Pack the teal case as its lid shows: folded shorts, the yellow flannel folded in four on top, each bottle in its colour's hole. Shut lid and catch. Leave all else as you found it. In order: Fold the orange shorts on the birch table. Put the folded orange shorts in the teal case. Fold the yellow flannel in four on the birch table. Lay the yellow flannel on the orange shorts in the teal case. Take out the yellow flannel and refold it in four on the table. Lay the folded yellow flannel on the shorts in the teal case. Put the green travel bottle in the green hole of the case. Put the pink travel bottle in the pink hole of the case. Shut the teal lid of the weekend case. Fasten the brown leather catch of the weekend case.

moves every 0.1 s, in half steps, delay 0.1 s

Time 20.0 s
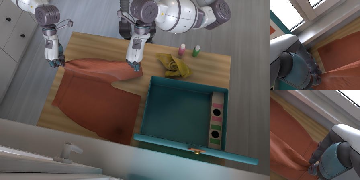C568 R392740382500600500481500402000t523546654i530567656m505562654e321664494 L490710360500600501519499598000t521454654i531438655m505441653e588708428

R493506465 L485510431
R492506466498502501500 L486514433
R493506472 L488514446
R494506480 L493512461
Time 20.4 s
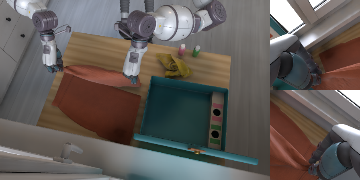C568 R390741375500600500480500402000t523546654i530567656m505562654e323664489 L487711346500600502520498598000t521454654i531438655m505441653e581707425

R498504492 L496506479
hold
hold
hold
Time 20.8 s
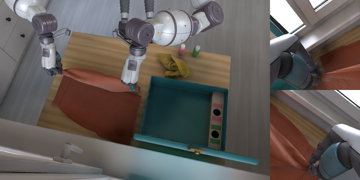C568 R390742372500600500480500402000t523546654i530567656m505562654e324664487 L486713340500600501520499598000t521454654i531438655m505441653e579706424

R500500500
hold
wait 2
R499502494 L497504490497502499500
R498504487 L494510476
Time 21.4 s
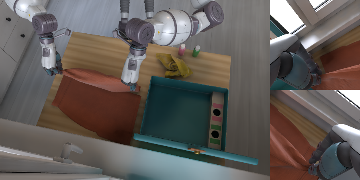C568 R390742372500600500480500402000t523546654i530567656m505562654e323664487 L486713340500600501520500598000t521454654i531438655m505441653e579707424

R495508478503500501500 L490520458496502500500e488496495
R495510473503502501500 L489526447494502501500
R493512470 L487530444492502502500
R494514471 L488534446492502502500
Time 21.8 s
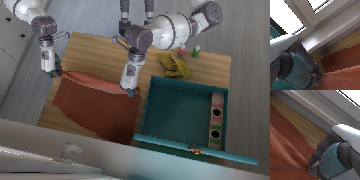C568 R389743368500600501480501402000t523546654i530567656m505562654e325664484 L484716333500600498521502598000t521454654i531438655m505441653e577706423

R493514472e510498477 L487536448492502502500
R493514474500502500500 L490538449492500502500
R494516476 L489542452490500503500
R496520475 L490546454490500503500
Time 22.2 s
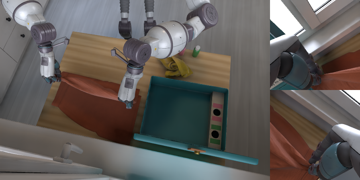C568 R388746362500600501479501402000t523546654i530567656m505562654e327664479 L482724322499600493522507597000t521454654i531438655m505441653e572708422

R495522478 L491550457490500503500
R494522479 L491552460490500503500
R494524480 L490554463490500503500e487516505
R496524479 L491554464490500503500
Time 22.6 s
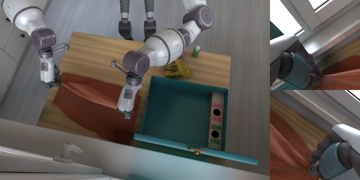C568 R387751358500600501478501402000t523546654i530567656m505562654e329666476 L480733313497599488522512597000t521454654i531438655m505441653e568712423

R497524481 L494556467491500500500
R496526484 L494562471492500502500
R496526484 L493562474490500503500
R495528487 L494562476490500503500
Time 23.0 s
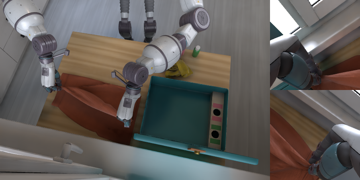C568 R386756354500600501478501402000t523546654i530567656m505562654e330667472 L478745306496598483522518596000t521454654i531438655m505441653e564715424

R495528487e507504487 L496562479490500503500
R497528490 L498560483492500502500
R498522492 L496552488492500502500
R500516496 L498538492494500501500
